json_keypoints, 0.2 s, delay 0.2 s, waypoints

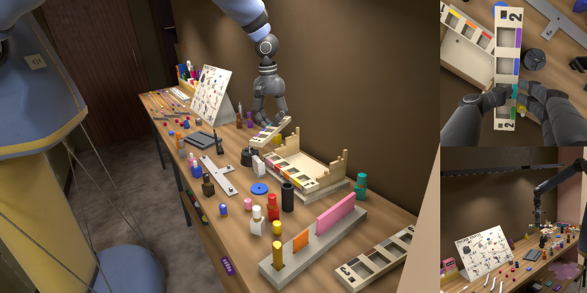R 880 -98 966, 1 -1 -100, -72 69 -1, 5, tips 0 -12 175, 15 15 178, -15 15 178. Base. Camera 639 -932 1323, 5 89 -45, 98 -12 -13
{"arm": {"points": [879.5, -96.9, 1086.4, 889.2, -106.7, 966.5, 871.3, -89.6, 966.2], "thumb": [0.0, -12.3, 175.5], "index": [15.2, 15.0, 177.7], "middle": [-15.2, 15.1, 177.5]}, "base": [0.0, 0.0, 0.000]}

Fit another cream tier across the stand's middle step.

{"arm": {"points": [882.2, -158.7, 1086.4, 892.9, -159.9, 966.4, 873.0, -157.9, 966.3], "thumb": [0.0, 12.1, 161.8], "index": [15.2, -5.6, 168.4], "middle": [-15.2, -5.6, 168.3]}, "base": [0.1, -0.5, 0.000]}
